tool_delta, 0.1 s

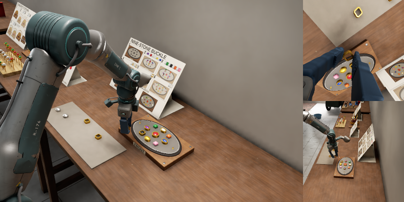R -53 691 888, 1 98 17, 14 -17 97, 27. Base. Camera 785, 4 54 84, 100 -7 0

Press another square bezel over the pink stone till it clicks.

R441492502500499496487 B500500500
